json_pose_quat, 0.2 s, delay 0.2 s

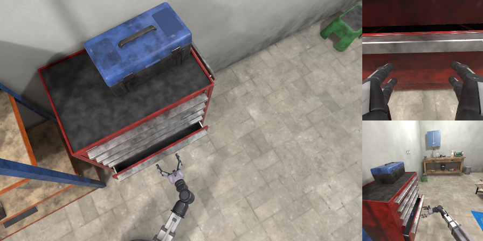R 552 532 126, 0 93 -37, 100 0 0, 116, tips 18 -67 147, 18 66 147, -18 66 147, -18 -66 147. Camera 521 306 1547, 15 28 -95, 88 -48 0
{"arm": {"position": [0.552, 0.532, 0.126], "rotation": [0.398, -0.585, -0.585, -0.396], "gripper": 0.116, "thumb": [0.018, -0.067, 0.147], "index": [0.018, 0.066, 0.147], "middle": [-0.018, 0.066, 0.147], "ring": [-0.018, -0.066, 0.147]}}

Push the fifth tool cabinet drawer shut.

{"arm": {"position": [0.553, 0.578, 0.105], "rotation": [0.368, -0.603, -0.604, -0.369], "gripper": 0.117, "index": [0.018, 0.066, 0.146], "ring": [-0.018, -0.067, 0.147]}}
